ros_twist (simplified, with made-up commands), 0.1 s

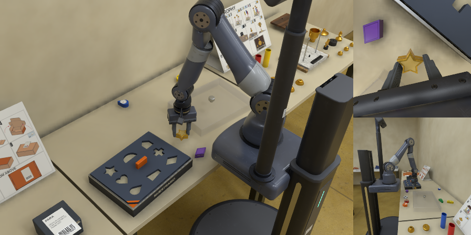R 358 126 63, 0 0 -100, 53 85 0, 46. Base. Camera -523 1036 1232, 54 -54 -65, -69 -72 2

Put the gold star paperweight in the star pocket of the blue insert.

twist: {linear: {x: 0.016, y: 0.173, z: 0.176}, angular: {x: -0.01, y: -0.01, z: 1.01}}
gripper: {position: 0.036}
cmd_vel: {linear: {x: 0.000, y: 0.000}, angular: {z: 0.00}}
